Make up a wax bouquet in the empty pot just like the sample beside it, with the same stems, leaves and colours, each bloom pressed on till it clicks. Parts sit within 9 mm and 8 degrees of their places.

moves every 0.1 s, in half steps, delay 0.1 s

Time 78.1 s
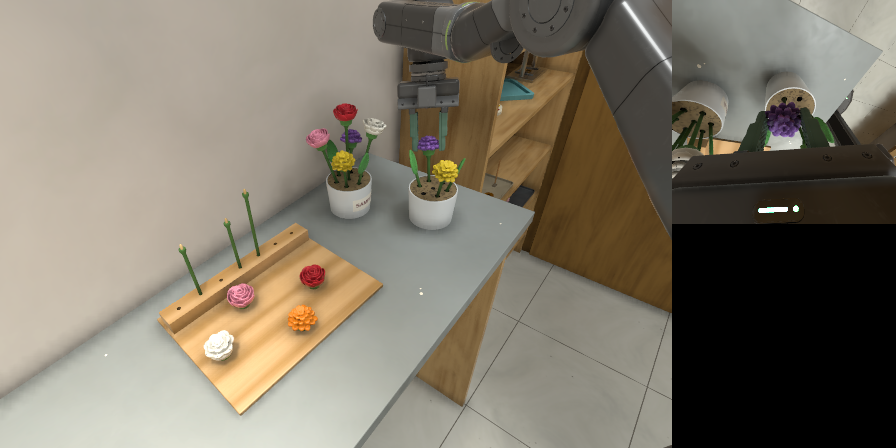C539 R537602433503596473596490475041e555522361

hold
hold
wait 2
R500488502
R499472504
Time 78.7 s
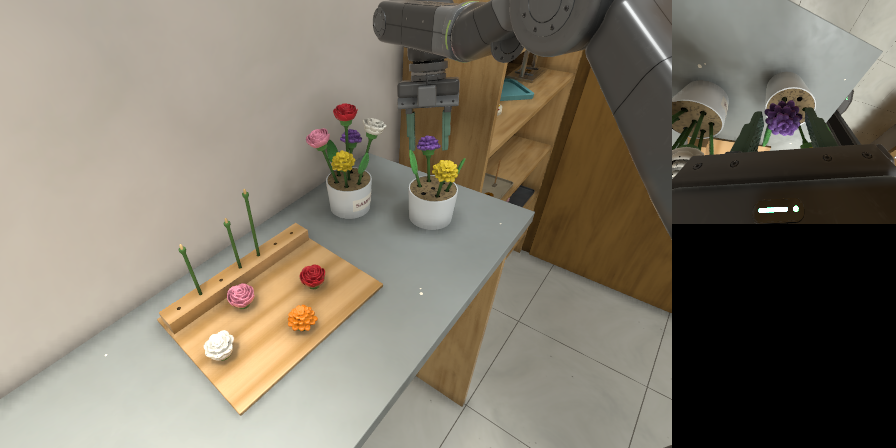C539 R537602433503596473596490475053e555522361

R498448509
R491432506
R473444477502498502500
R454470446506498501500
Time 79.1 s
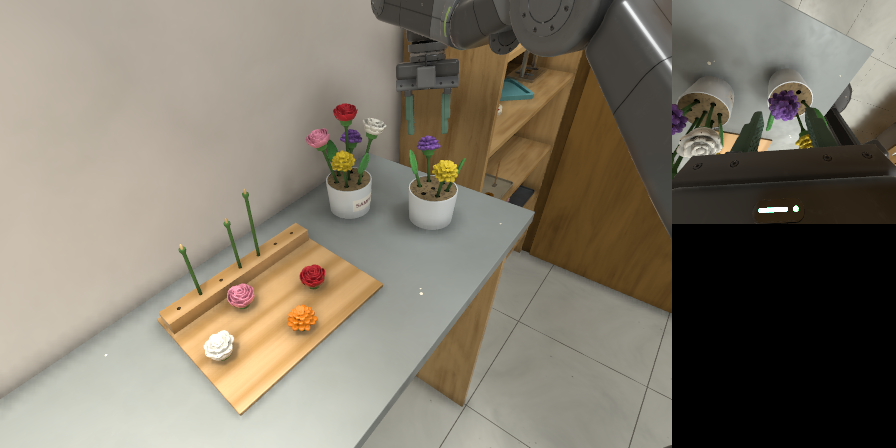C539 R536592435503596473596490475053e555522361

R446502425506498501500
R447530421504498501500
R445542422504498501500
R441538422507498503500
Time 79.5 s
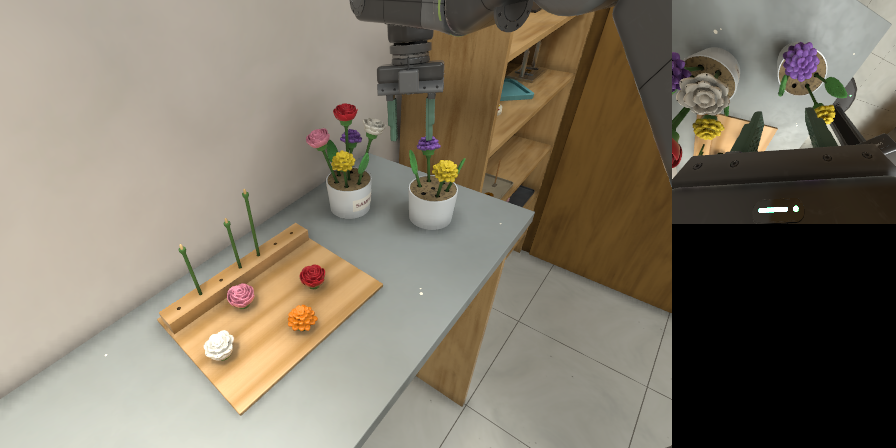C539 R525592421503597477597491477053e551509349

R437530423507496503500
R436526426507496503511
R434526426506498501500
R432524426506498501500
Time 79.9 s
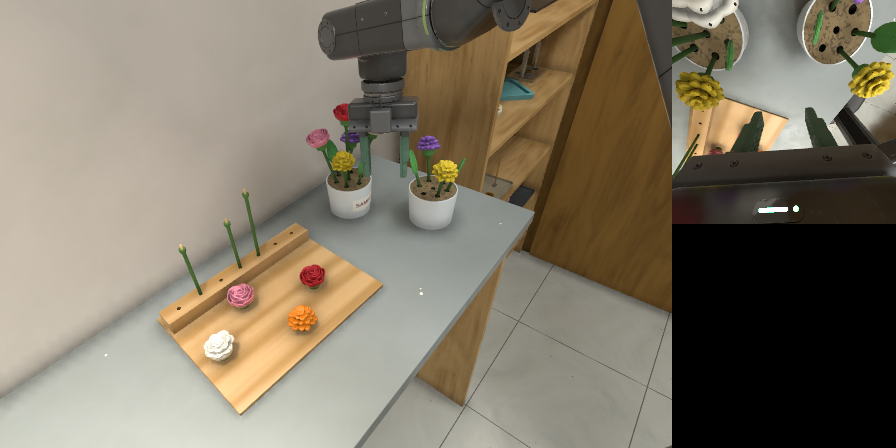C539 R509600402502598482598494479054e543502336

R430522427505496503500
R430520427505496503500
R428518429506498501500
R428518429506498501500
